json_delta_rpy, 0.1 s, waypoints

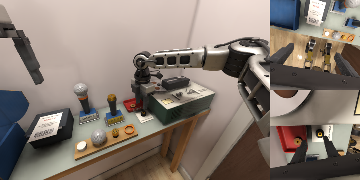R 481 -221 824, 0 0 -100, -97 -23 0, 44. L 381 132 1049, 0 0 -100, 0 -100 0, 110. Base. Camera 123 -35 1133, 80 -34 -50, -39 -92 0

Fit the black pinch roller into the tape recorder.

{"right": {"position": {"x": -12.7, "y": -4.4, "z": 0.0}, "rotation": {"roll": 0.0, "pitch": 0.0, "yaw": -11.0}}, "left": {"position": {"x": 0.1, "y": 0.0, "z": 0.0}}, "base": {"forward": -0.4, "left": 0.1, "turn_left": 0.0}}
